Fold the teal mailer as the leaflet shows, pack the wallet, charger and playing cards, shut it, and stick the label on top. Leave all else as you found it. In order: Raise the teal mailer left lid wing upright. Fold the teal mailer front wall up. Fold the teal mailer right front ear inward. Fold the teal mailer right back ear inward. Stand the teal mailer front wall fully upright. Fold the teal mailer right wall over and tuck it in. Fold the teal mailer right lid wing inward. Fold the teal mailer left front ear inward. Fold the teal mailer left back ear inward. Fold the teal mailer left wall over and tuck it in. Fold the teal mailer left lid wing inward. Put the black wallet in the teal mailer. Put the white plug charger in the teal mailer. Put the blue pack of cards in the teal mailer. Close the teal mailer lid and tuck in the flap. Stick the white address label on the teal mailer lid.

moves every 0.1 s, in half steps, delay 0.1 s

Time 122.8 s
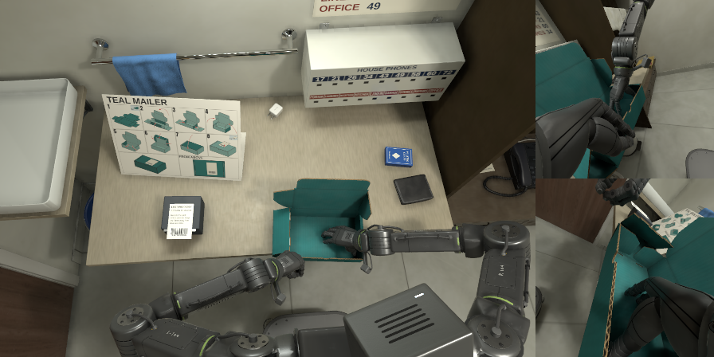C568 R552810318504600498411505545081t513489603i518587605m503596603r489590602l477587586e636729299 L517787293527595484429508430000t511465604i519458605m503457604r490453602l477456592e424731252

Rm500481504 Lt501496499
Ri500504499m500481504
Rm500482504
Rm500482504
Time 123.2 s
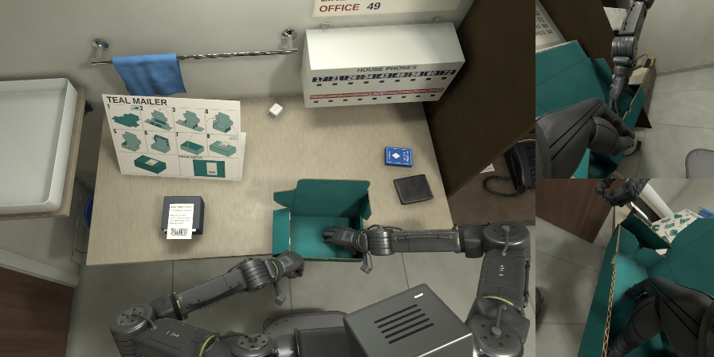C568 R552810318504600498411505545081t513489603i517590604m504590605r489590602l477587586e636729299 L517787293527595484429508430000t511465604i518460605m503457604r490453602l477456592e424731252

Ri501500500
Ri500499500 Lt501496499
Rm499485503 Li501500500
hold
Rm499487502
Rm499488502
hold
Rm498490502
hold
Rm498492502
hold
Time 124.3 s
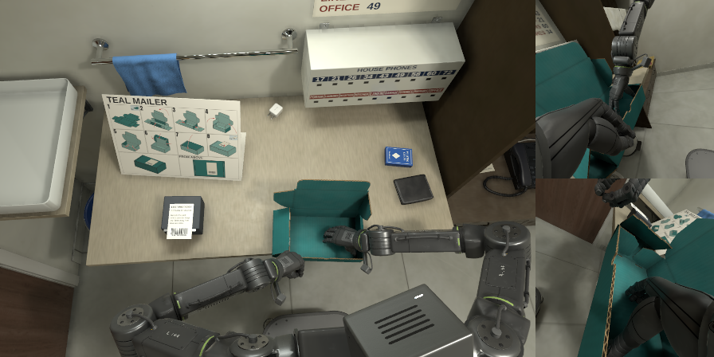C568 R552810318504600498411504545081t513489603i518589604m503586606r489590602l477587586e636729299 L517787293527595484429508430000t511465604i519459605m503457604r490453602l477456592e424731252

Rm499494503
hold
Rm499495503 L500498500500502500500t501498499i500499500r500499500l499499500
Rm499496502 L485490506503516503500t500511502i501488503m500487503r499488503l498491502
Rm499496502 L466482513506530502500t500535501i501465503m499464503r499470503l497469499
Rm499497502 L449474520509544502500t501547497i501449497m500457499r500460498l499458493
L441470524509550502500t501539494i499463495m501463495r501465494l501467491
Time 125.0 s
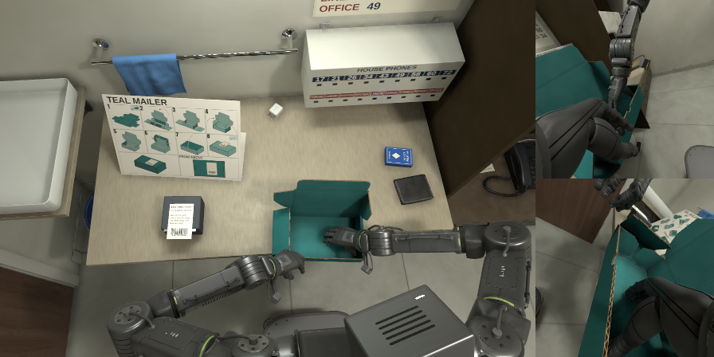C568 R552810318504600498411504545081t513489603i518589604m503587606r489590602l477587586e636729299 L512785294523596483419509442072t512503605i520418607m503418607r489418603l474420590e422726254

Rm499498502 L440468528511552499500t501522494i498481495
Rm499499501 L440470531515550497500t501509496i498492496m500491496l502493495
L444474536519546493500t502503498i499496497m500497498l501494496
Rm499500501 L448480543523542485500t501501499
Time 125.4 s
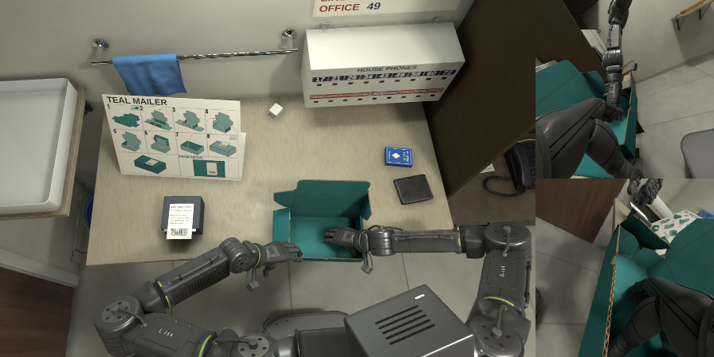C568 R552810318504600498411505545081t513489603i518589604m504587605r489590602l477587586e636729299 L504781298519597484408512462081t513517600i518408603m503405602r490404599l476409583e419718255

L462492552526528475500t501500500i500496497
Rm499500502 L475504558531516466500i500497498
Rm499501502 L488516561531502460500i500497498
L495524561530492458500t499500500i500497498
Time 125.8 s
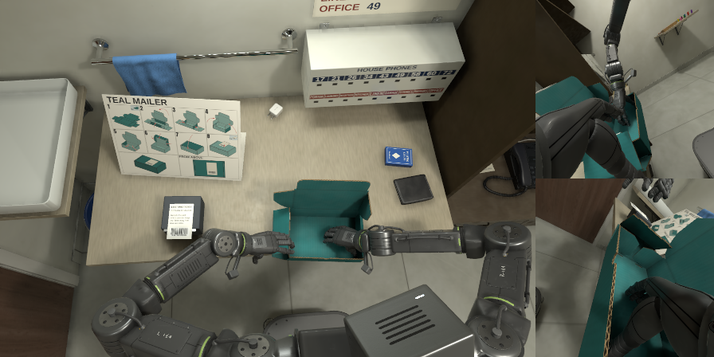C568 R552810318504600498411505545081t513489603i518589604m504587605r489590602l477587586e637729299 L499781308535594497409533477081t514517600i518408603m503404602r490404599l476406582e419720254

Rm498502502 L501530558529488456500i500497498
L506536558527486455500t499500500i500497498
L512542552524492452500i500497498
Rm498503501 L518548547523500451500i500497498e568612494
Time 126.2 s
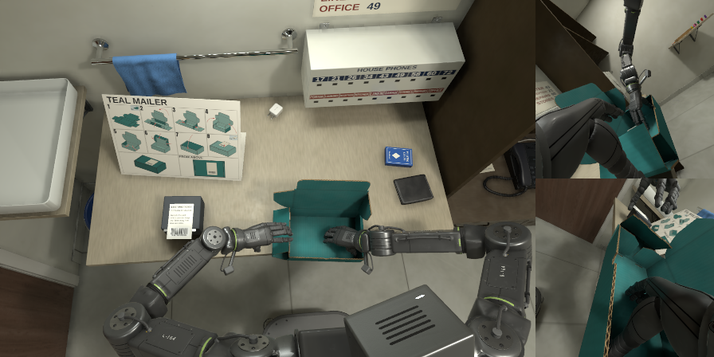C568 R552810317504600498411505545081t513489603i518589604m503588606r489590602l477587586e637729299 L501786317556582511421557479081t513516600i517408603m503404602r490404599l476406582e424731252

L524552536517510452500i500497498e586622504
L528554526514516455500i500496498e598616514
Rm499504501 L522542514509514468500e579584514
L515526507505510481500
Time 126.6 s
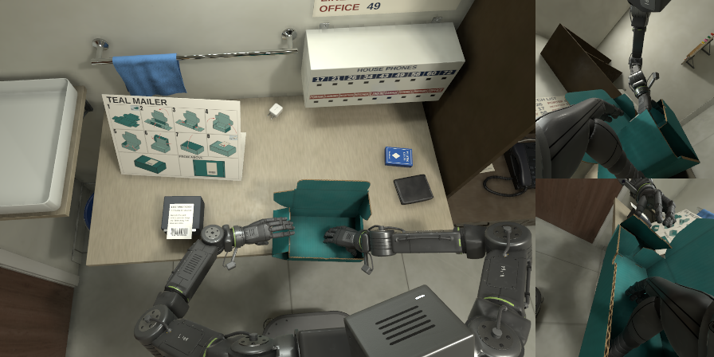C568 R552810318504600498411505545081t513489603i518589604m504588606r489590602l477587586e637729299 L505792321574566512435575489081t513516600i517408603m503404602r490404599l476406582e437748254

hold
Rm498505501
hold
Rm498505500 L500502500
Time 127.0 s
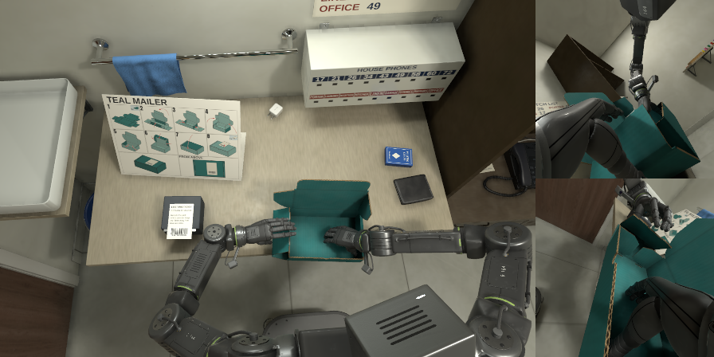C568 R552810317504600498411504545081t513489603i518589604m503588606r489590602l477587586e637729299 L506793321575565511436576490081t513516600i517408603m503404602r490404599l476406582e440750254

Lt500498502i500504502m500502502r500503502l500507505
Rm498506500 L507502498t500492504i500511503m500508504r500508503l501511507
L513502497t500487504i500514502m500512503r500512503l501512507
L517496499500502500500t500486503m500513502r500511501l501509504e508510496
L517488501500506500500t500502499i500503499m500511500r500511500l500504502e510510501
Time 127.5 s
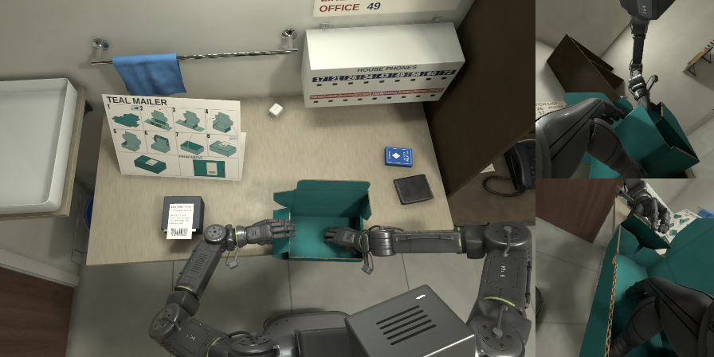C568 R553810317504600498411505545081t513489603i518589604m503589605r489590602l477587586e637729299 L507794321575565511436576490078t513508604i517421606m503414605r490414602l477418589e440751254

Rm498506501 L519482503500510500500t500501500i500501500m500501500l500502501
L520482504500512500500t500485502i500509501m500501500
L522486505500512500500t501468503i500516501m500504501
Rm498507500 L520490504500510500500t501465500i500516500m500507500
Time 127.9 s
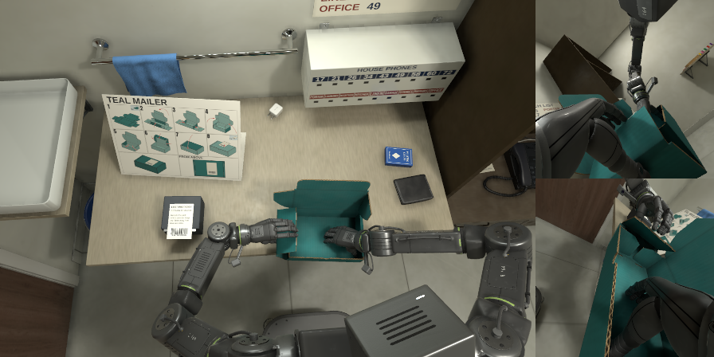C568 R553810317504600498411505545081t513490603i518589604m503589605r489590602l477587586e637729299 L509791321576565508435576493066t513502605i517427606m503420605r490423602l477421590e442752256

L519494505499510502500t501474498i500514498m500512499l500501500
L515496504500508503500t499512498i500489499m500502499r500502500l500503501
Lt499521498l500501501
Rm498508500 Lt499522497
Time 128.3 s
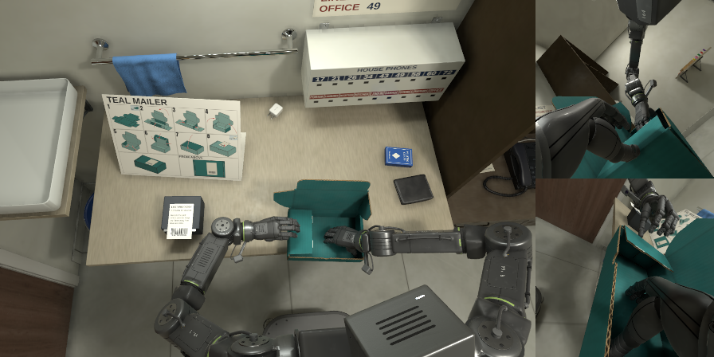C568 R552810317504600498411505545081t513490603i518589604m503589605r489590602l477587586e637729299 L512790322575566504434575497042t513485605i517433606m504428605r490424602l477423591e443752258

L503502503t500515498
hold
Lt500502499
Rm498508500 Lt500498500
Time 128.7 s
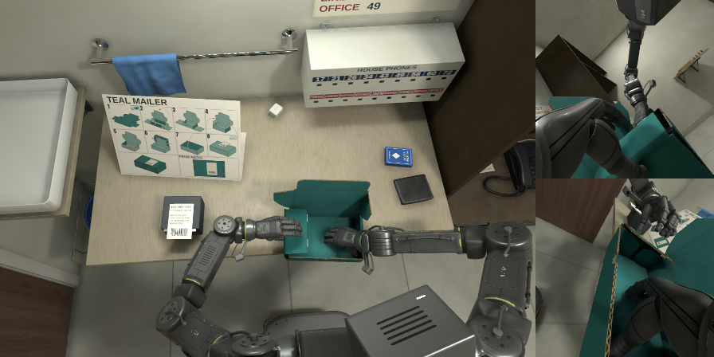C568 R553810317504600498411505545081t513490603i518589604m503589605r489590602l477587586e637729299 L513790322575566503434575497067t512505603i517425605m503426605r490425602l477425592e443752258

R500500500500500500500 Lt500496500
Lt500494501
Rm498508499 Lt500494501
Lt500493500
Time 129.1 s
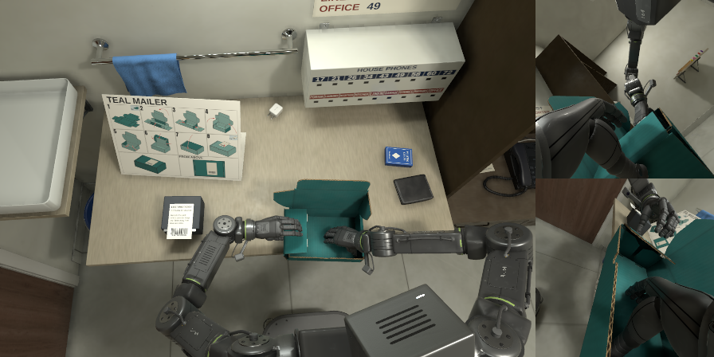C568 R552810318503600498411503545081t513490603i518589604m502595606r489590602l477587586e637729298 L512791322575566503434575497064t512501603i517425605m503426605r490425602l477425592e443752258

Rm501501499 Lt500494500
Rm501498500
R501506498498500496500m502494500 Lt500499501
R502512501498500493500m501494501 L503502497500502500500
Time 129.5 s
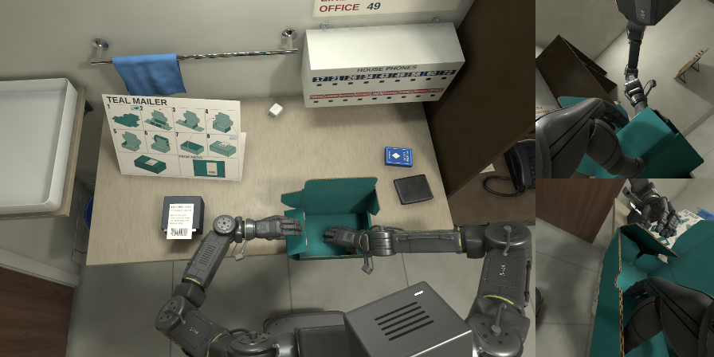C568 R552810317504600498411505545081t513490603i518589604m502595605r489590602l477587586e637729299 L512790322575566503434575497058t513495604i517425605m503426605r490425602l477425592e443752258

R502514501496502492500m501495501 L506504500502504501500
Rm501495501 L509506502500506503500
Rm500494502 L510506503500508506500
Rm500493502 L512508505499508510500
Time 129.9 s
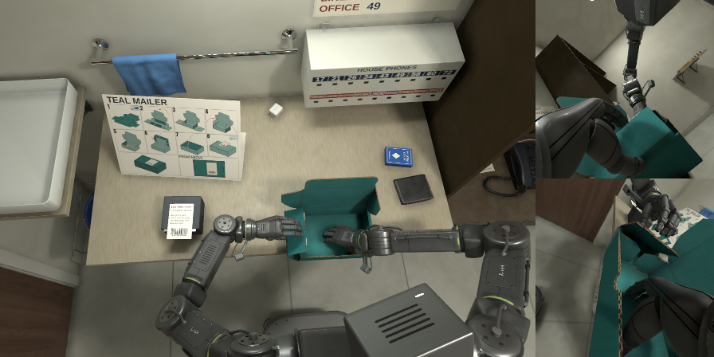C568 R552810318506600498411506545081t513490603i518589604m503594603r489590602l477587586e636729299 L513791322575566502434575499058t512496604i517425605m503426605r490425602l477425592e444752260

R504514498 L510508506500506518500t500500501
Rm500492503 L510510503501506527500
Rm500492503 L512510502501504540500
R505512497497500495500m499491504 L514510502502502551500
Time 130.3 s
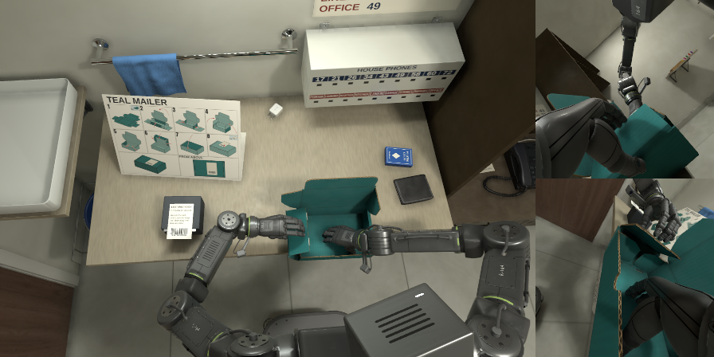C568 R552810318505600498411505546081t513490603i518589604m504593603r489590602l477587586e636729299 L515793323566575499425566502059t513496605i517425605m503426605r490425602l477424592e443750262

L517510501501502561500
Rm499490504 L517510501501500564500
L518512500503500565500t500500499e483452548
Rm500489503 L515514497501500564500
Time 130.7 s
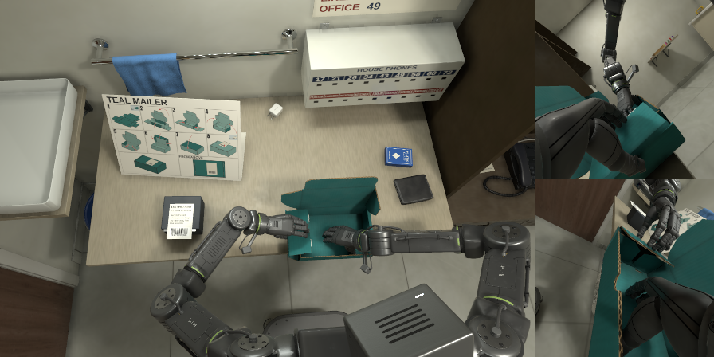C568 R552810318505600498411505545081t513490603i518589604m503593605r489590602l477587586e636729299 L516795323542591499409542502058t513496605i517425605m504425605r490425602l477424591e439744267

Rm500488503 L513512497503500549500
Lm500500501
hold
Rm499487503 L500512497499500507500m500502502
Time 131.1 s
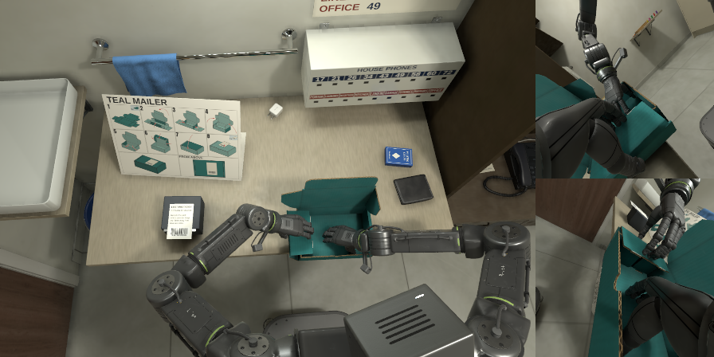C568 R552810318505600498411505545081t513490603i518589604m503592605r489590602l477587586e636729299 L517795323519598500402519503060t513496604i517424605m503423604r490425602l477424591e439739272

Li501502500
Rm500486503 Lm500503502
Li501503501m500504503
Rm500485503 L500512497497500503500
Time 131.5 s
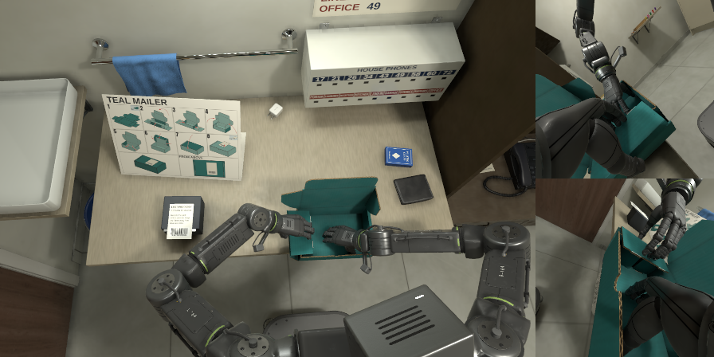C568 R552810318505600498411505545081t513490603i518589604m503592605r489590602l477587586e636729299 L517795323519598501402519503059t513496604i518425605m503424605r490425602l477424591e439739273

R505518497 L498512496498496493500
R505520497m500484502 L495512496498492480500i500502500m500504502
L495508496497492466500i500502500m500504502
L500504497498494459500i500501500m500505501
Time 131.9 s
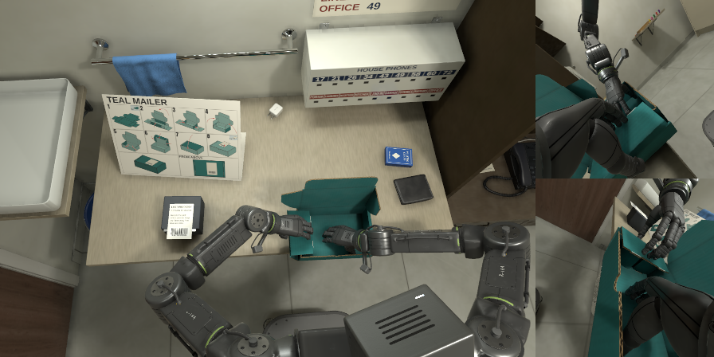C568 R552810318504600499411504545081t513490603i518589604m503591604r489590602l477587586e636730299 L517796322527596501404527500058t513496604i518427606m503424606r490425602l477424591e438741270

R508520496m500484503 L506498500499496457500i500499500
L513492500501498462500
L518492500
L526494501501500490500m500500499
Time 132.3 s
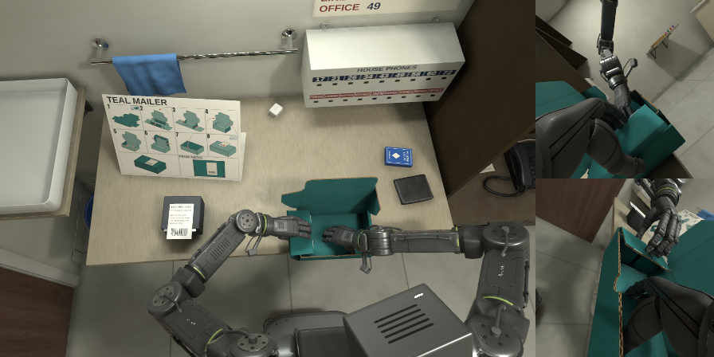C568 R551810318504600499411504545081t513490603i518589604m504590604r489590602l477587586e636730299 L519795322547588501412547499057t513497604i518426606m503428607r490425602l477424591e440746265

L530500502500500506500t500499501m500498499
Rm499484504 L531502503500500518500m500497499
L528506500500500528500t500498501
L523506501500500534500e499472541
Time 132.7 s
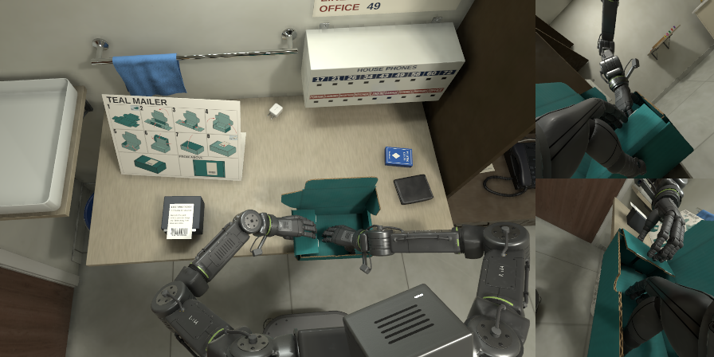C568 R551810318504600499411504545081t513490603i518589604m503590605r489590602l477587586e636730299 L523795322541591501409541499060t512498605i518426606m503426606r490425602l477424591e441745268

L516506500500500528500t500497500
L510504501t500497500
Lt500497500
Lt500497500
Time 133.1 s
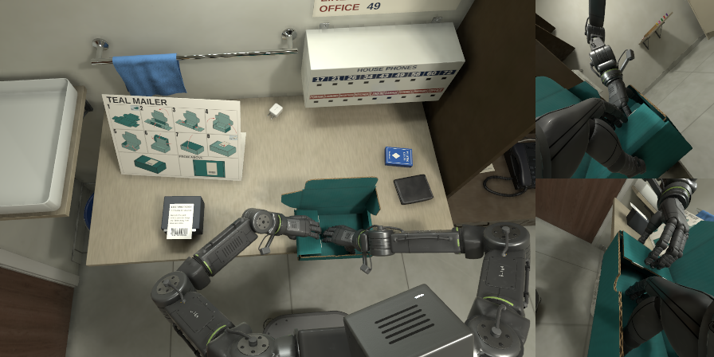C568 R551810318504600499411504545081t513489603i518589604m503590605r489590602l477587586e636730299 L524796322530595501405530499059t512497605i518426606m503425605r490425602l477424591e441742272

hold
hold
L505506497497496516500
Rm500484503 L507510495492494528500t500497500
L505514494491494529500
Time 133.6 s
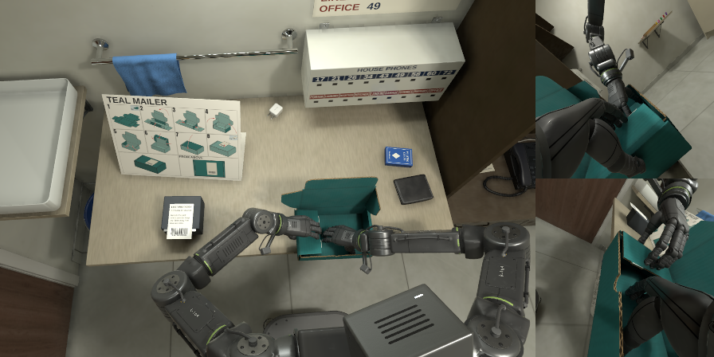C568 R551810318504600499411504545081t513489603i518589604m503590605r489590602l477587586e636730299 L524796322527596500404527498058t512496605i518426606m503425605r490425602l477424591e441741273

L502514494490496521500t501497500
Rm500483503 L498514496487500513500
L495516496484502510500
L494518498481502507500t501499500
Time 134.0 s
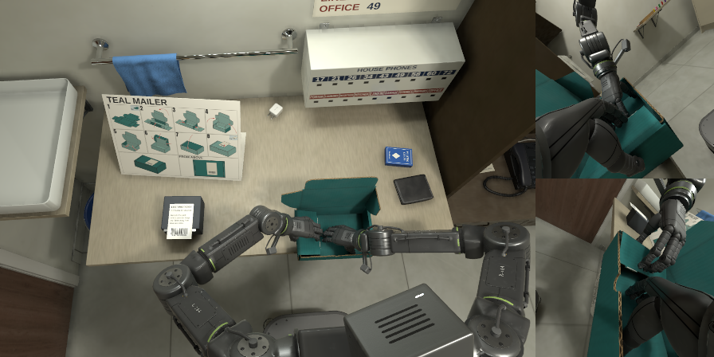C568 R551810318504600499411504545081t513489603i518589604m504590605r489590602l477587586e636730299 L524799321515599495401515495056t512494605i518426606m503425605r490425602l477424591e443740276

L494520498481502507500
L496520499481502507500t501500500
L494520500481502507500t500501500
L493520499479502509500t499502500
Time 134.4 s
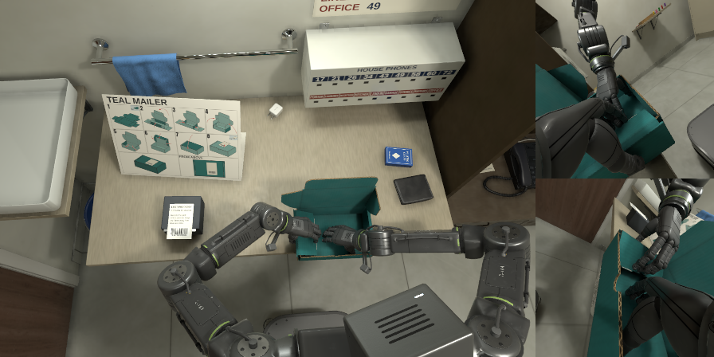C568 R551810318504600499411504545081t513489603i518589604m504590605r489590602l477587586e636730299 L523802321511598484401510495057t513494605i518426606m503424605r490425602l477424591e445741279

Rm499483504 L493518499479502509500
L493514499479502509500
L494510498481502507500
L493506499479502506500
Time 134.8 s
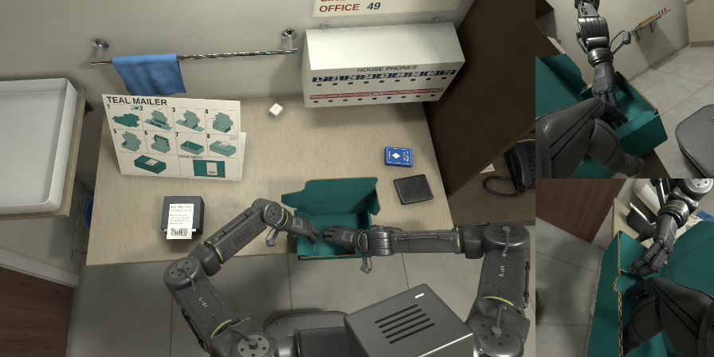C568 R552810318503600499411503545081t513489603i518589604m504590606r489590602l477587586e636730299 L521804320507596473400506495058t512496605i518426606m503424605r490424602l477424591e448742281

Rm499482503 L493502499479500506500m501502500r499501501
Rm499482502 L494498500479500509500m501502499
L494496500481500507500
L496494499486500507500
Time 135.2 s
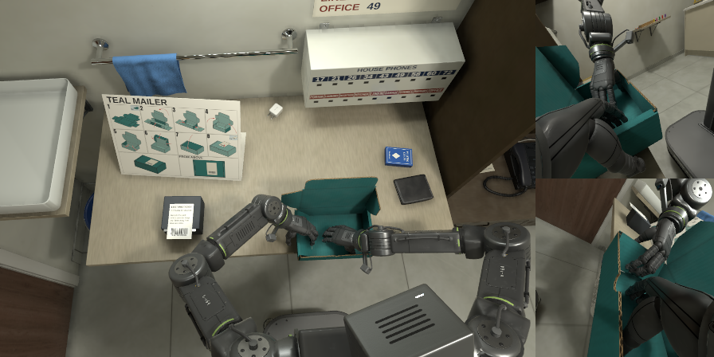C568 R551810318503600499411503545081t513489603i518589604m503590606r489590602l477587586e636730299 L520804320504593464400502495058t512496605i518426606m504425605r489424602l477424591e451741284

L497492500492500504500
L498490499
L500490500m499501501r501503500
L500490500m499500501
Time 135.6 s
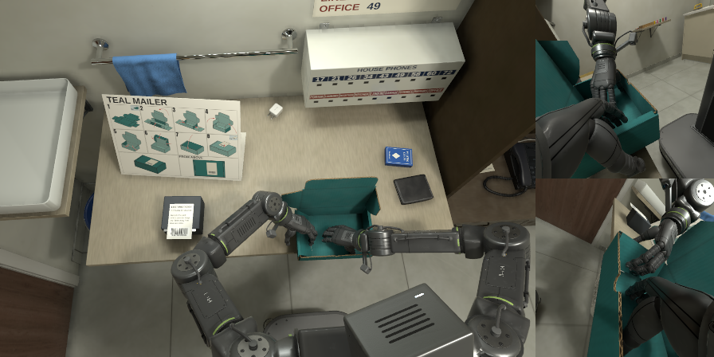C568 R551810318503600499411503545081t513489603i518589604m503590605r489590602l477587586e636730299 L520803320502592460400500495058t512496605i518426606m504426605r489424603l477424591e451741284

Lr501503499
hold
L501498498
Lr500502500
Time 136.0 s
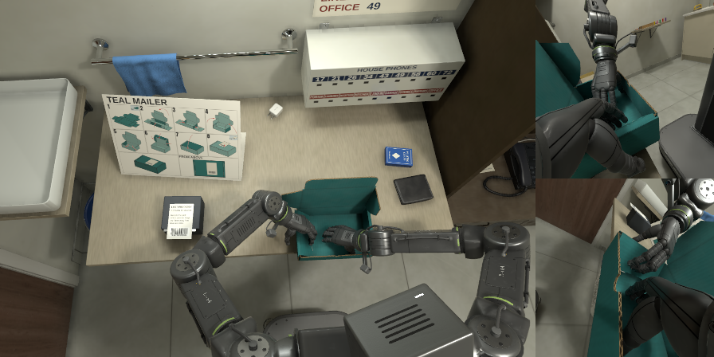C568 R551810318503600499411503545081t513489603i518589604m503590605r489590602l477587586e636730299 L520802320502592460400500495058t512496605i518426606m503425605r490425602l477424591e451740285

hold
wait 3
Lr499502501
hold
hold
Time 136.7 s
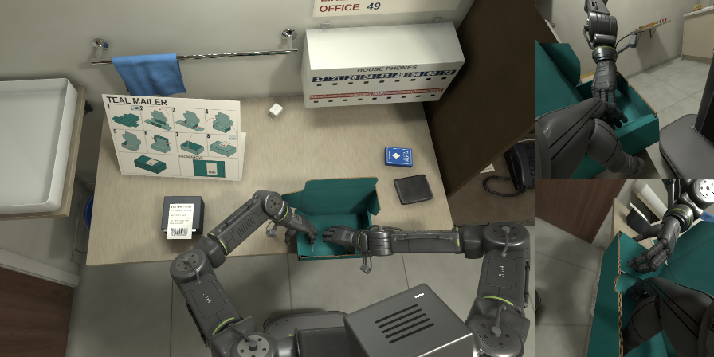C568 R551810318503600499411503545081t513489603i518589604m503590605r489590602l477587586e636730299 L520802320502592460400500495058t512496605i518426606m503426605r489425602l477424591e451740284

hold
Lr500502500
hold
Rm500483502
hold
Lr501502500
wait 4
Rm499483503
hold
Lr500501499
hold
Rm499482503
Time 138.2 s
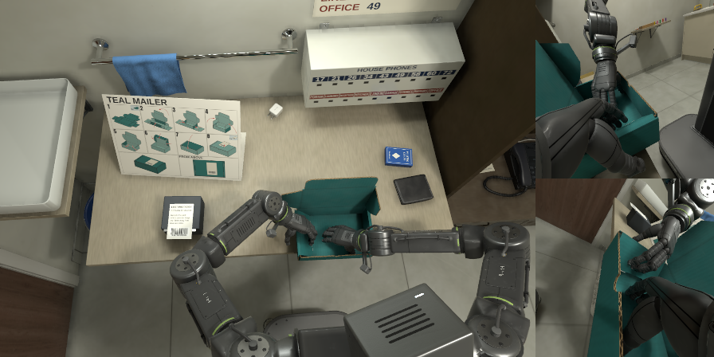C568 R551810318504600499411504545081t513489603i518589604m503590605r489590602l477587586e636730299 L520802320502592460400500495058t512496605i518426606m503426605r490425602l477424591e451740284

hold
Lr499502501
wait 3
L502500501
L504502501
L507504501r500501500
L510506501
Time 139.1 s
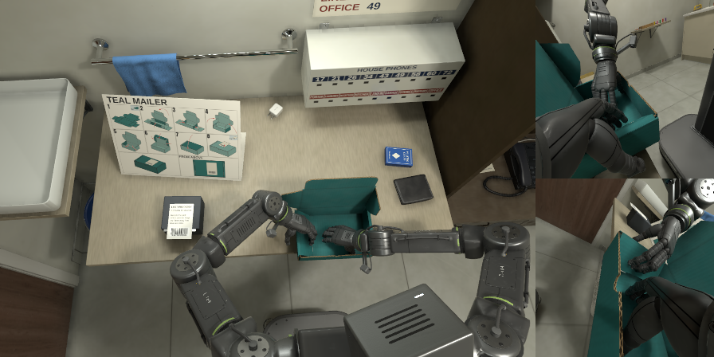C568 R551810318504600499411504545081t513489603i518589604m503590605r489590602l477587586e636730299 L520802320502592460400500495058t512496605i518426606m503426605r489426602l477424591e451740285

L510506501
Rm500482503 L510506501r501501500
L510506501
L510506501
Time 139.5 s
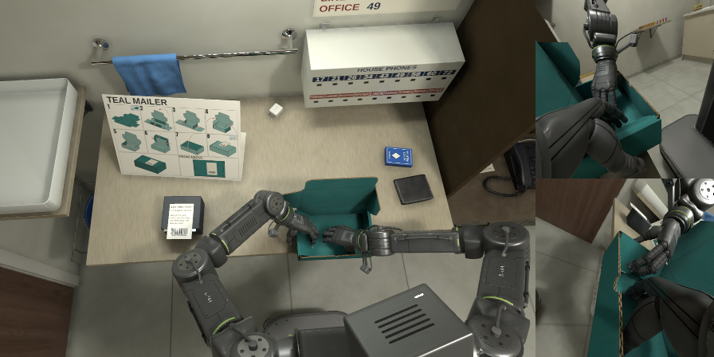C568 R551810318504600499411504545081t513489603i518589604m503590605r489590602l477587586e636730299 L521803320502592460400500495058t512496605i518426606m503426605r490426602l477424591e452741285

Lr499500500
L503504500
L498504499
Rm499481503 L496502499
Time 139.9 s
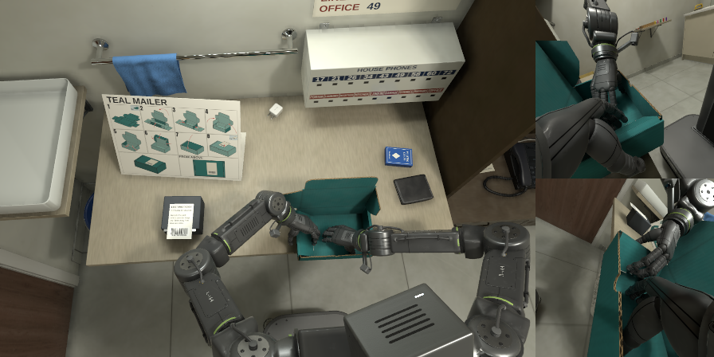C568 R551810318504600499411504545081t513489603i518589604m504590605r489590602l477587586e636730299 L522803320502592460400500495058t512496605i518426606m503426605r489425602l477424591e453741285

L493500499
L493496499
L492494501r501500500
Rm500481504 L492492501
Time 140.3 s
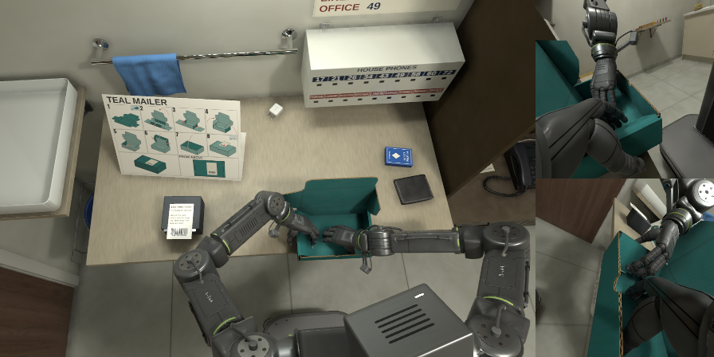C568 R551810318504600499411504545081t513489603i518589604m503590605r489590602l477587586e636730299 L521803320502592460400500495058t512496605i518426606m503425605r489424602l477424591e452741285

L492490501
L493492499r500502500
hold
L497498500
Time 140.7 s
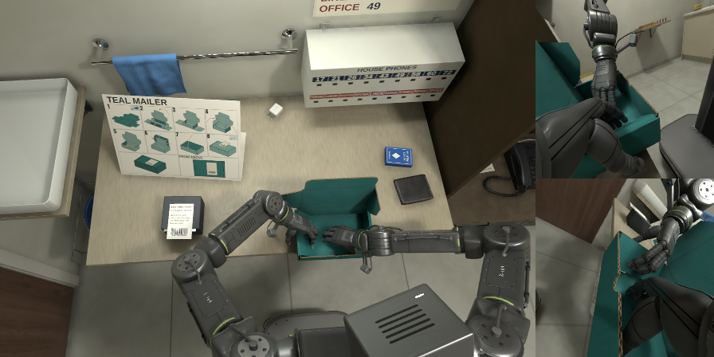C568 R551810318503600499411503545081t513489603i518589604m504590606r489590602l477587586e636730299 L520802320502592460400500495058t512496605i518426606m503425605r490424602l477424591e451741284

Rm499481502
Lr500503500
hold
Lm501501499r499503501
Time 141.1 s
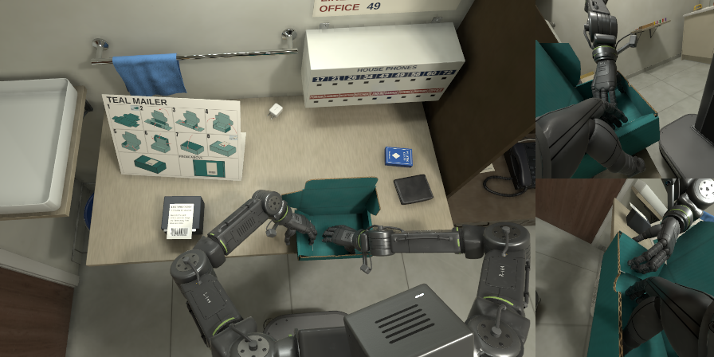C568 R551810318503600499411503545081t513489603i518589604m503590606r489590602l477587586e636730299 L519802320502592460400500495058t512496605i518426606m503425605r490424602l477424591e451741284

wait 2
Lr500503500
Lm499500501
hold
L500500500t500503500i500497500m500497501r500500499l499497499
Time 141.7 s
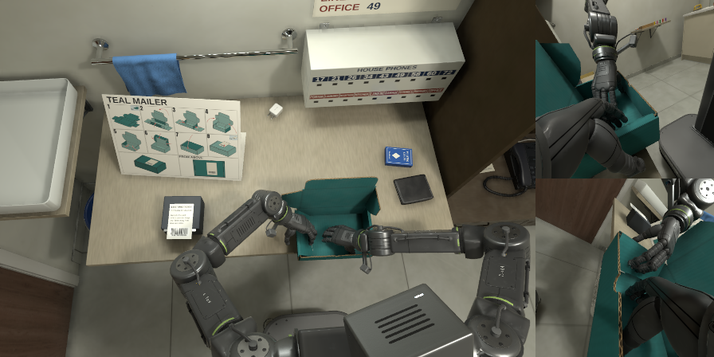C568 R551810318503600499411503545081t513489603i518589604m503590605r489590602l477587586e636730299 L519802320502592460400500495058t512496605i518426606m503426605r489425603l477424591e451740284

L497498500t500504500i500496500m500496500r500498500l499496498
Rm500482502 L494496500r500497500
Lr500498500
Ll500497499
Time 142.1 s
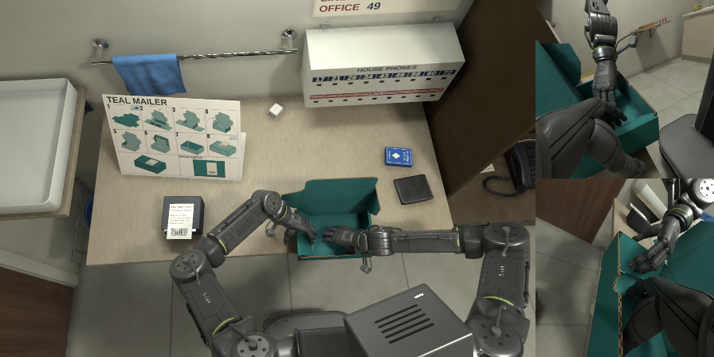C568 R551810318503600499411503545081t513489603i518589604m503590605r489590602l477587586e636730299 L519802320502592460400500495065t512499605i518422606m503422605r490420602l477423591e450740284

hold
Rm499482502
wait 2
L504502498t500495500i500504500m500505500r500501500l500504502
L507504498
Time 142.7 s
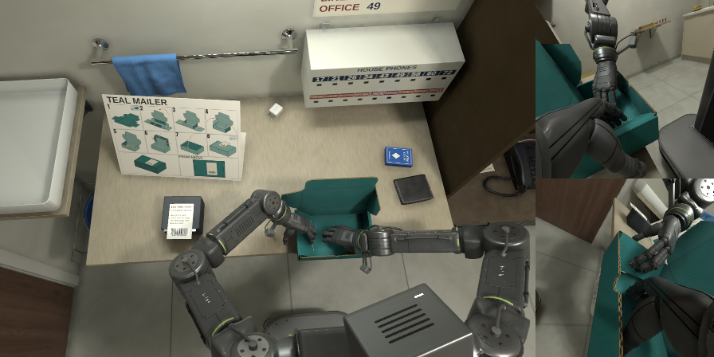C568 R551810318504600499411504545081t513489603i518589604m503590605r489590602l477587586e636730299 L519801320502592460400500495065t512499605i518422606m503421605r490420602l477420590e450740284

L510506498m500499500l500504501e505498507
L510506498t500496500i500504500m500498500l500506501
L510506501t500496500l500506500
L510506501t500496500i500504500l500501500
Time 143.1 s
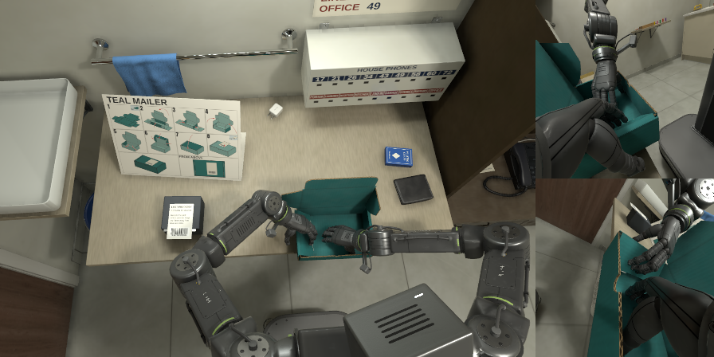C568 R551810318504600499411504545081t513489603i518589604m503590605r489590602l477587586e636730299 L520802320502592460400500495057t512494605i518428606m503422605r490421602l477427592e451740285

L510506501t500496500i500504500l500499500
L510506501t500496500i500504500
L511506499t500496500i500499500
L510504501t500496500
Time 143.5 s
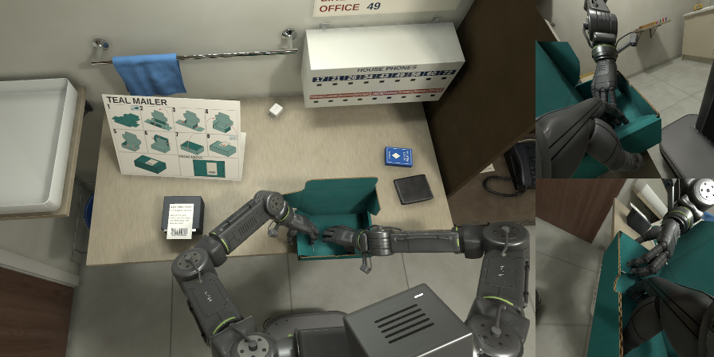C568 R551810318504600499411504545081t513489603i518589604m503590605r489590602l477587586e636730299 L521803320502592460400500495050t513489605i518431606m503421605r490421602l477427592e452741285

Rm500482503 L508504499
Lt500497500
L501502498t500497500
L497500500t500497500
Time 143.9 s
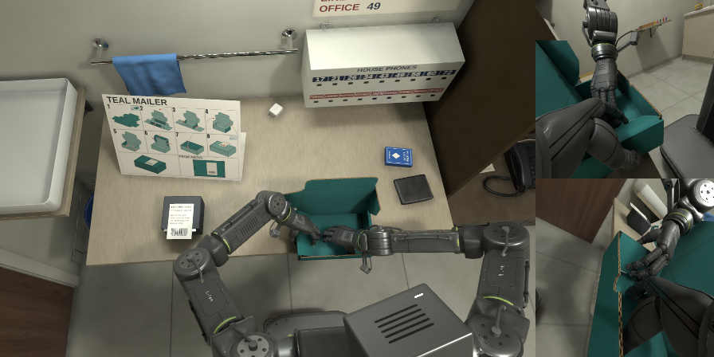C568 R551810318504600499411504545081t513489603i518589604m503590605r489590602l477587586e636730299 L522804320502592460400500495047t513485605i518429606m503421605r490421602l477426592e453741286

L494498500t500497500
L493496499t500497500i499499500
L493494499t500497500
L493492499t500497500
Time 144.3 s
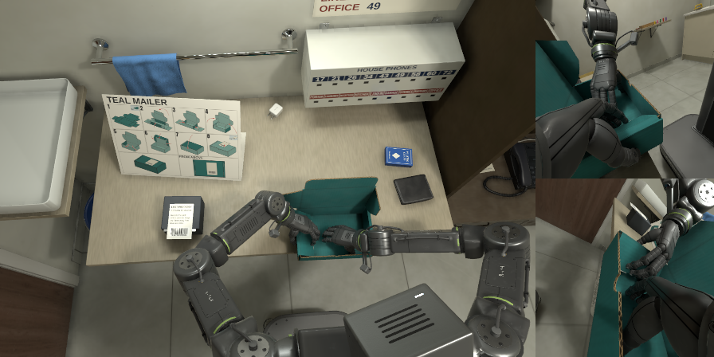C568 R551810318504600499411504545081t513489603i518589604m504590605r489590602l477587586e636730299 L521803320502592460400500495045t513482605i517428606m503421605r490421602l477426591e452741285

L492492501t500497500i500499500
L492492501t500497500
L493494499t500497500i500499500
Lt500497500i500499500
